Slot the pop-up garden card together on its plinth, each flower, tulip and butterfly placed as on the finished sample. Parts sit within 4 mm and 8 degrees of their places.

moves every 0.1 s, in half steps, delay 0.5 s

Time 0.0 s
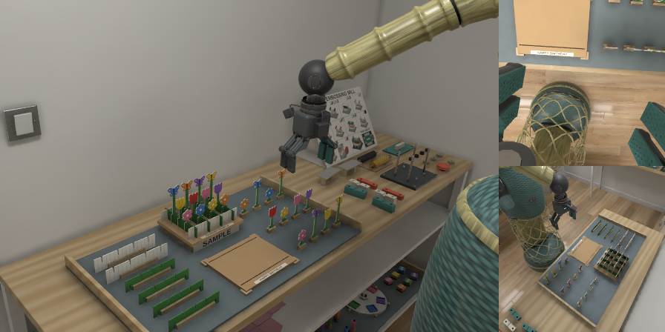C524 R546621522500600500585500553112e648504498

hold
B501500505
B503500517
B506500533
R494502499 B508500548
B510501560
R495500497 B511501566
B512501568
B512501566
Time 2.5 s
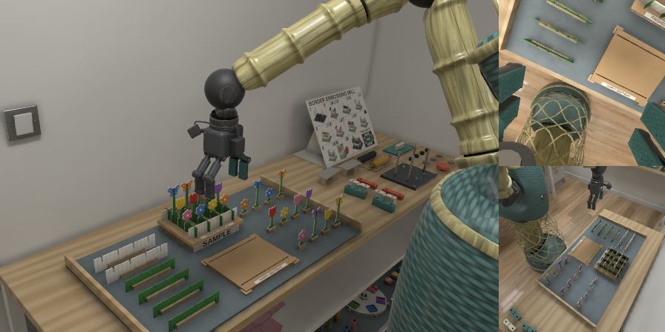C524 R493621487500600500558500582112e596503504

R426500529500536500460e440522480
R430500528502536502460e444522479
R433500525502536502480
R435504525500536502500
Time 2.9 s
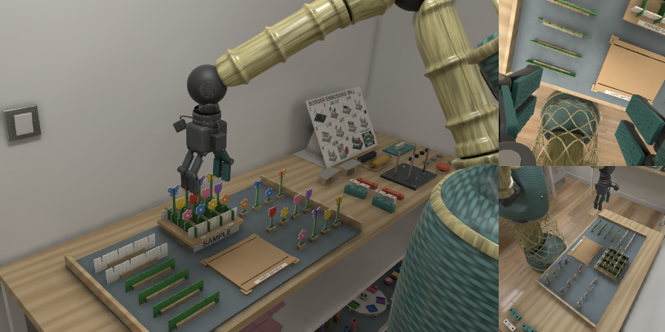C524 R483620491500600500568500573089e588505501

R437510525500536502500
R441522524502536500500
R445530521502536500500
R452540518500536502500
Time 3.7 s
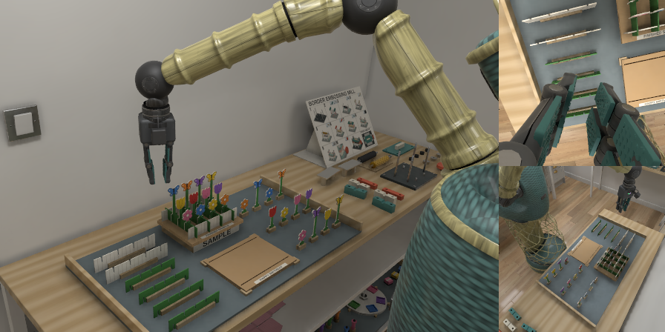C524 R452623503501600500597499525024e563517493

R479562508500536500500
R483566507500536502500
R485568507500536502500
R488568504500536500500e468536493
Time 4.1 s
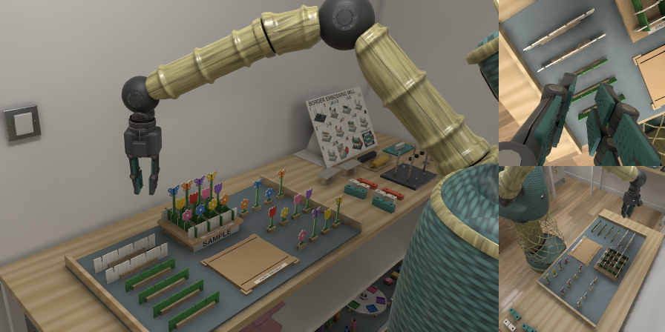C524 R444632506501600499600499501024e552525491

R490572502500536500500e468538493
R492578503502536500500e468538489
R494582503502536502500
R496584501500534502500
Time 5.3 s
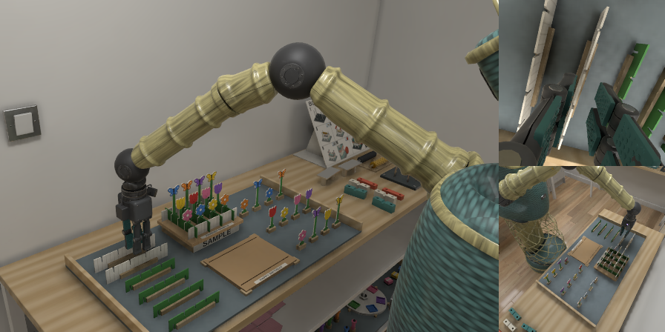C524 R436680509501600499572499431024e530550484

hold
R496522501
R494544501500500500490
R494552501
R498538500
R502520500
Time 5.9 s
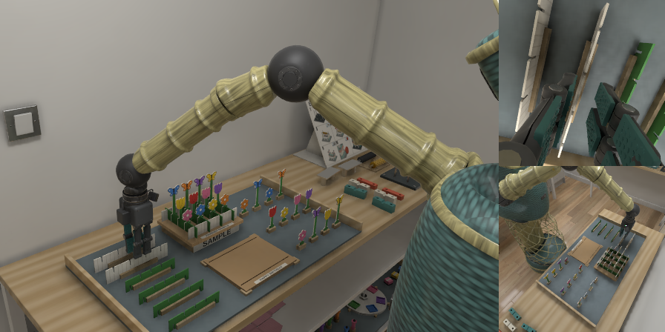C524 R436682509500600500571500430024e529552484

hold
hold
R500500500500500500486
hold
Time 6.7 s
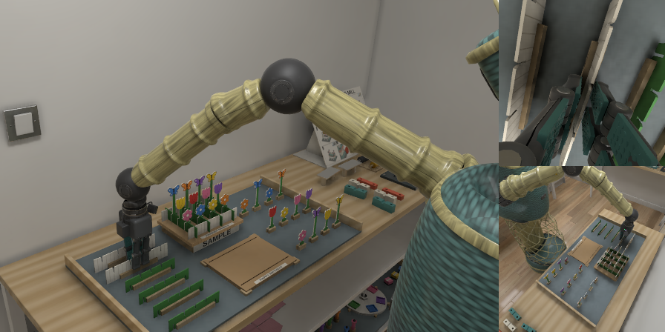C524 R435692510500600500571500430014e525559484

R500468500e511482502
R508440499e522458500
R540434499e535436500
R575450500
R596470502498500498500
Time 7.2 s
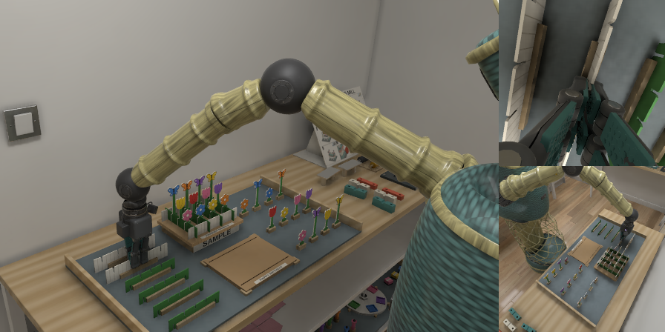C524 R435692510500600500571500430002e525559484

R606486503
R610498502
R610500502498500498500e550446520
R608500500e553450524
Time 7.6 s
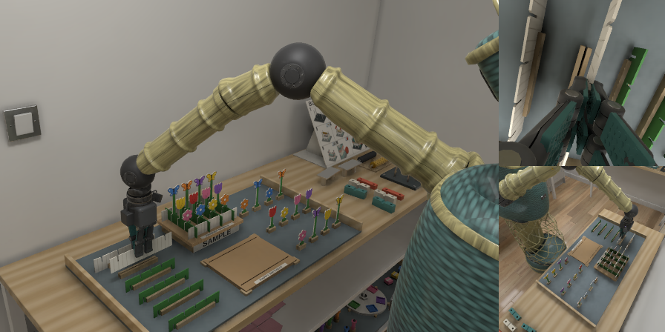C524 R441682510500600500571500430002e530551484

R608500502498500498500e552454520
R608500502498500498500
R610500502498500498500
R608500502498502498500
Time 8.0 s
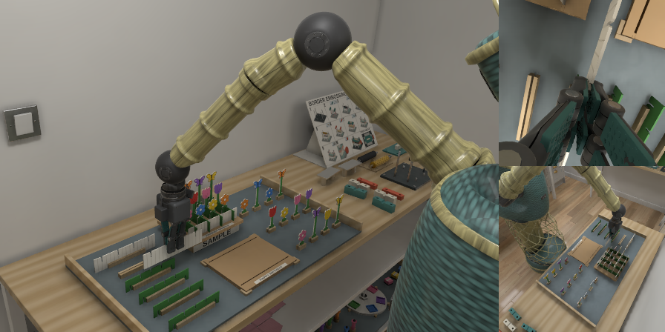C524 R463679510500600499571500430002e541535485

R608500500
R608500500498500498500
R606500501e553472526
R596508502498500498500e541482528
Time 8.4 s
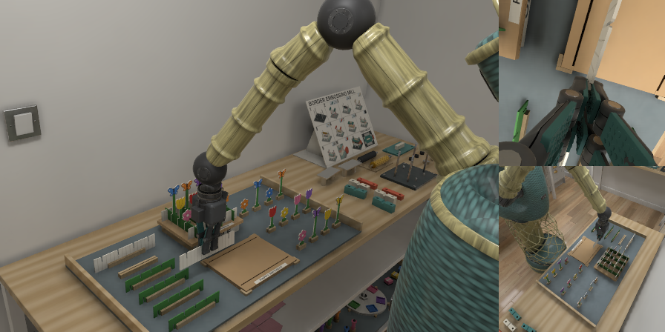C524 R486679510500600497571499430002e552525490

R582522503e524494522
R549534500
R516538499
R502524500
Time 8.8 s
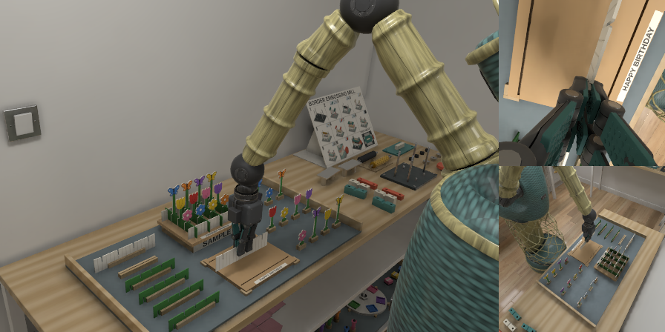C524 R510679510500600496571497430002e563517493

R500508500
hold
hold
hold
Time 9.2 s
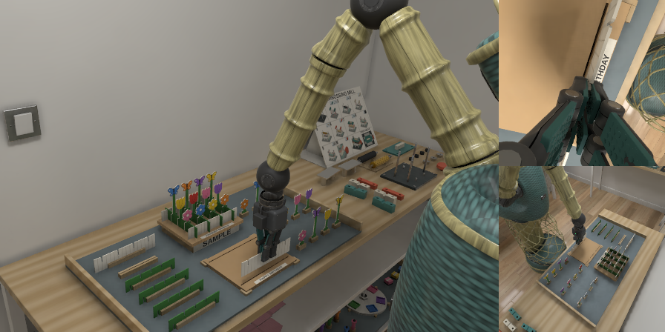C524 R524684511500600495571496430002e569515498

hold
R498500498
hold
hold
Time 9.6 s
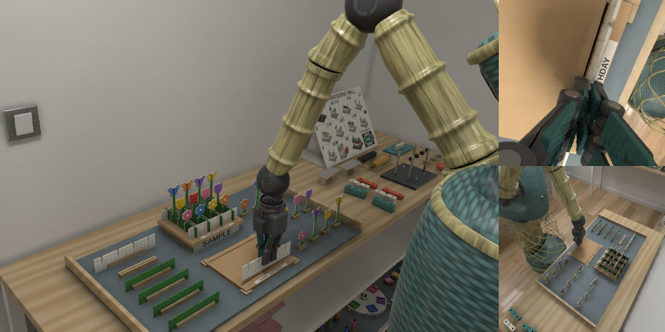C524 R525686511500600495571496430002e567517499

hold
hold
R500504500
R500508500
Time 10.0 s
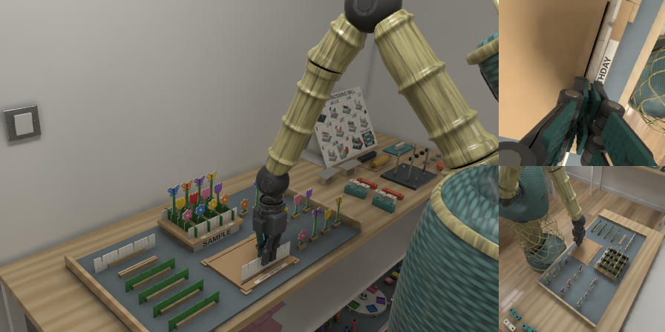C524 R524686511500600495571496430002e567517499

R500510500500500502500
R500510500
hold
R498504500
hold
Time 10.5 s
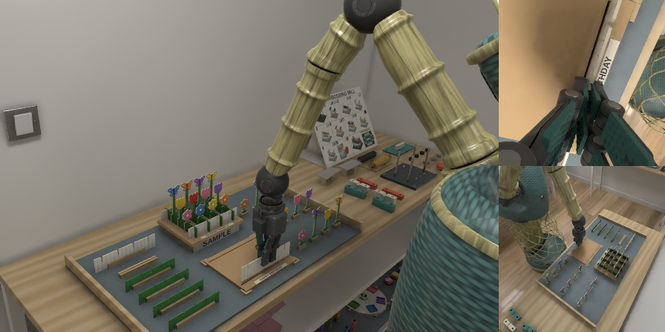C524 R524687511500600495571496430002e566517499

R498502502
R497502505
hold
R496500503
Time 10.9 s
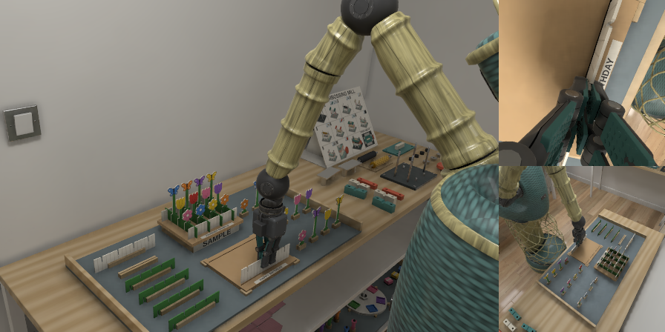C524 R524689511500600496571497430002e565519499

R498502502
R500504502
R504506501502498502500
R504506501505500503500
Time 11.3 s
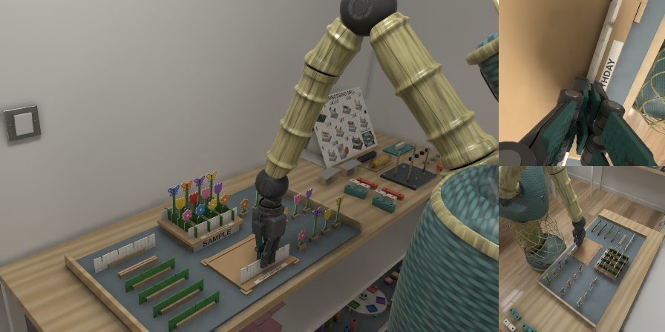C524 R524689511500600495571497429002e565519500

R502506500505500503500
R500506498506500501500
R499506496506500499500
R497506496506500497500
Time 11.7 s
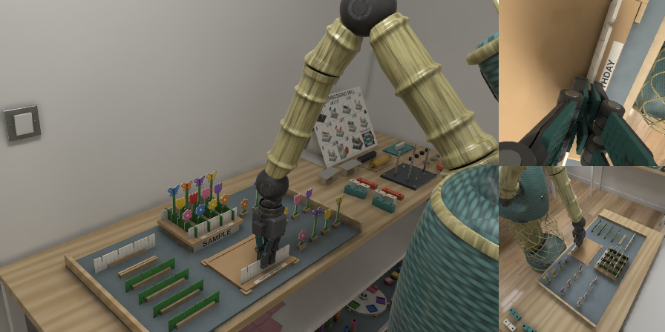C524 R524689511500600495571497430002e565519500

hold
R500500500500500500510
R502500502500500500508
R500500500
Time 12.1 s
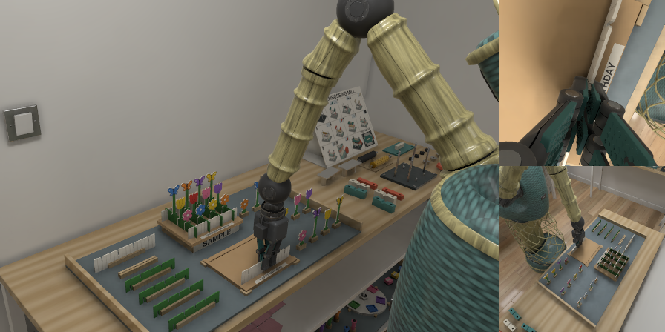C524 R525691512498600499571501430002e563520497

hold
hold
hold
hold
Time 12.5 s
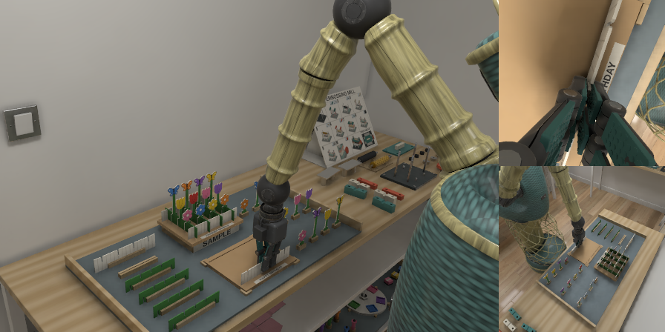C524 R524691511499600501571501430012e560520494

hold
R500470500
R496440501500500500510
R476426500
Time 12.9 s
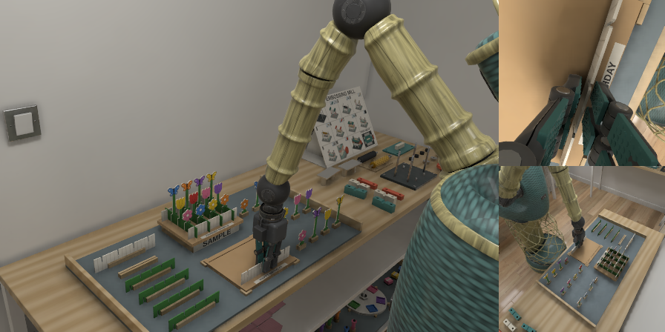C524 R524691511499600501571501430014e560520494

R450436502
R418464507
R398488511e467524497
R394500509e456534503
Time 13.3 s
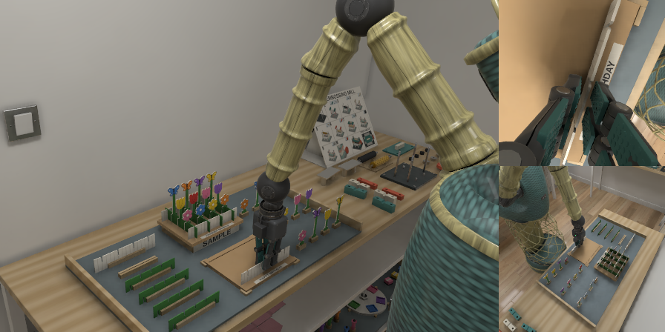C524 R524689511499600501571501430014e562518493

R392502508e452538502
R394502507
R392502510
R392500510
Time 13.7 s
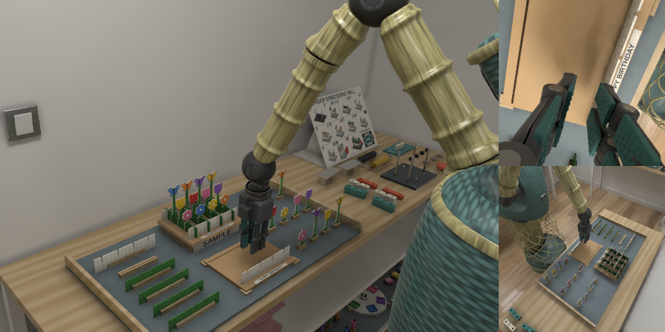C524 R514676512499600501571501430024e566513488

R390500510
R392500510e452552504
R394502509e454556506
R394504509
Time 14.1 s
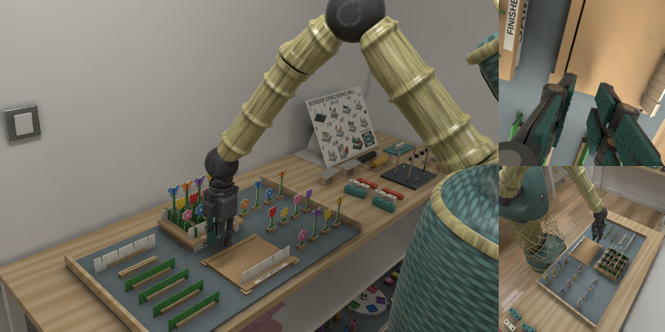C524 R488677515500600500571500430024e556521488

R392504510
R392504510
R394508509
R400514510
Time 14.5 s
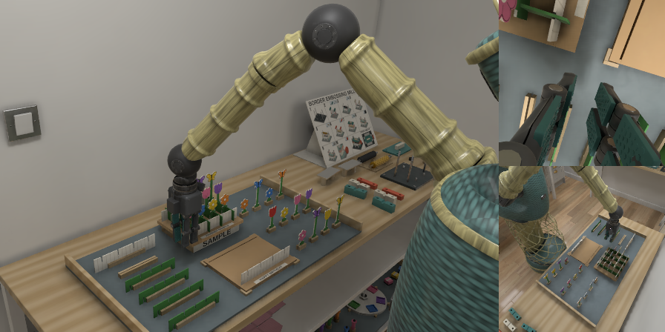C524 R464676517500600500571500430024e545531488

R412518508e459582509
R440526504
R468530503500500502500
R490520502
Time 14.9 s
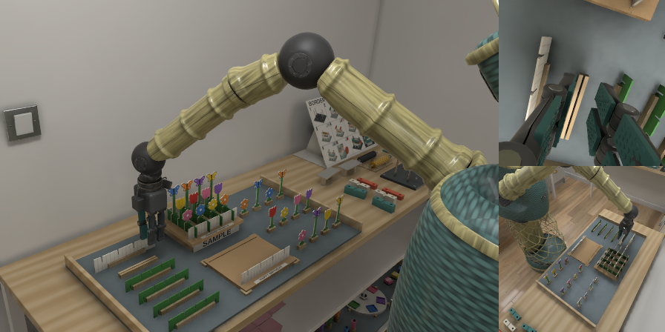C524 R441677519500600500571500430024e534546488

hold
hold
hold
R500500500
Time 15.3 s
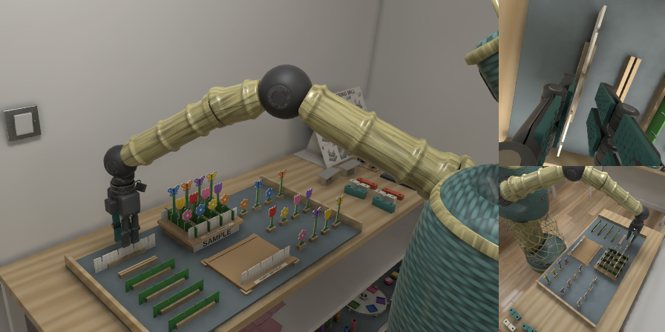C524 R426681520500600500571500430024e525563489

hold
R502500502
hold
hold
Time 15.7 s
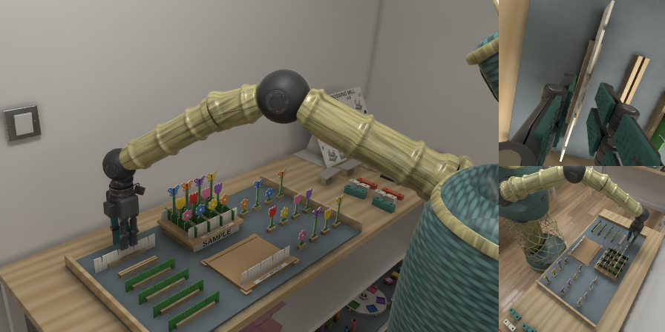C524 R424684521499600500571501430024e524566489

hold
R500518498
R497536496500500500490
R497542496
R500534500
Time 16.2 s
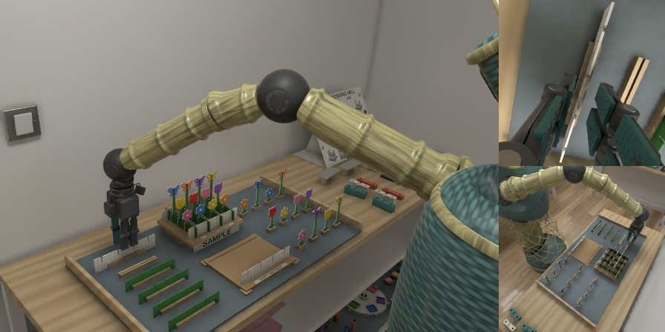C524 R425684521499600500571501430024e524566489

R500516500
hold
R500500500
R502500500500500500486
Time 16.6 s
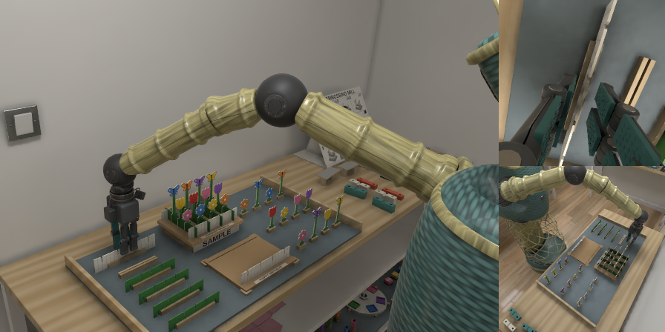C524 R424689520500600500571501430019e523568489

hold
hold
hold
hold
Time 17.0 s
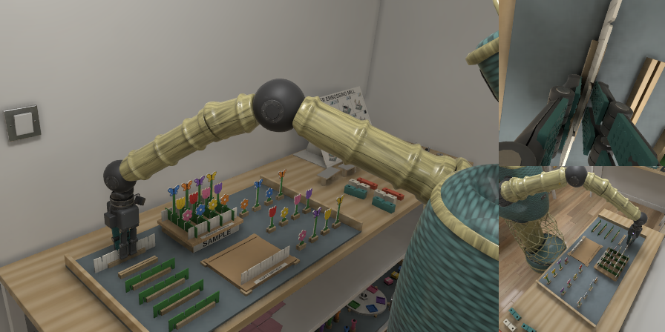C524 R424692520499600500571501430014e522571489

R500500500
hold
hold
hold
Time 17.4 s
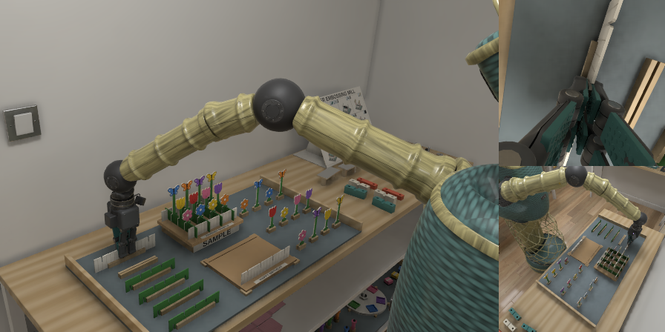C524 R424692521499600500571501430002e522571489

hold
hold
hold
hold
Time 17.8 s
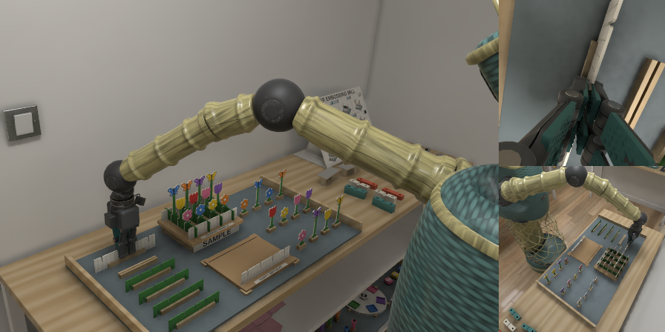C524 R424692521499600500571501430002e522571489

hold
R500470500
R504442497
R523426482
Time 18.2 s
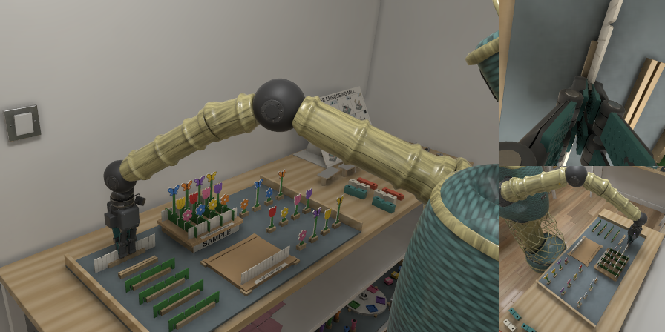C524 R424692521499600500571501430002e522571489

R547434466
R568458458498500498500
R587484459e543420491
R599498475
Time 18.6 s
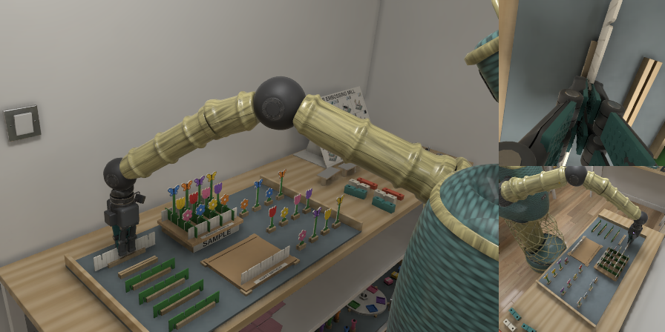C524 R424691521499600500571501430002e523570489

R604500493498500498500
R605500509
R603500523498500498500
R601500534
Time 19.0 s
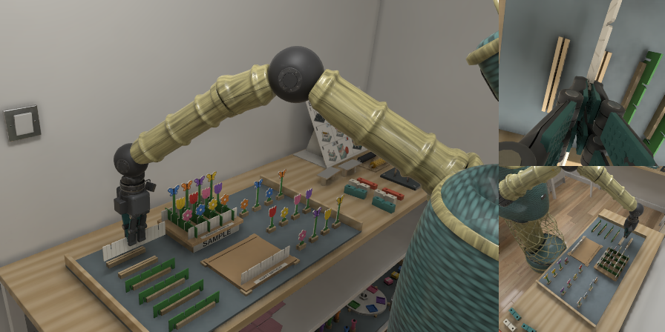C524 R433677515499600500571501430002e529553485

R598500541498500498500e552462546
R594500543498500498500
R593500547498500498500
R593502549498500498500
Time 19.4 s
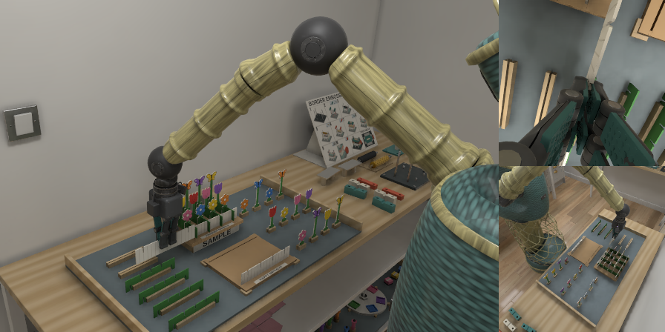C524 R455677512499600499571500430002e539538486

R591508548
R583520547
R567532538500500498500e526506544
R540540522e508518535
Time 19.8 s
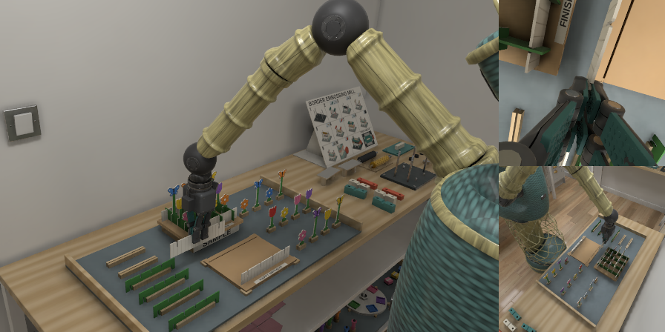C524 R476677520499600498571499430002e551529494

R515538508e491522518
R502524502500500500500e487514504
Re494506501
hold
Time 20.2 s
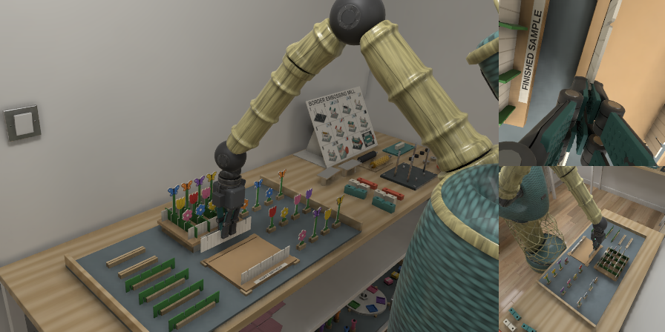C524 R497680532499600496571498430002e561524503

hold
hold
R500504500
R500508500
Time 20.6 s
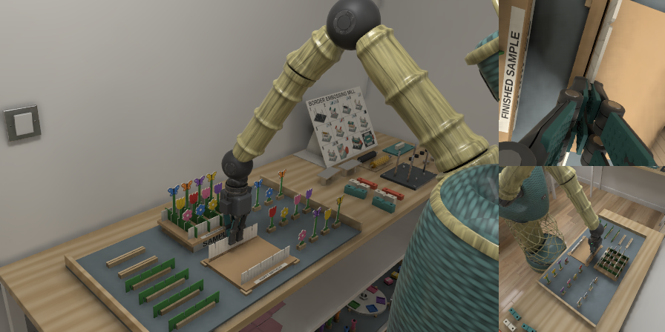C524 R501687534500600496571497430002e561528509

R500510500
R498508500
R498504500
R498502502
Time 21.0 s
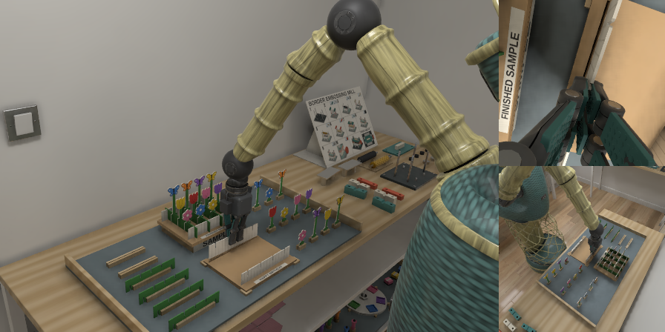C524 R501687534500600496571497430002e561528509

hold
R499500504
R497500505
R496500503
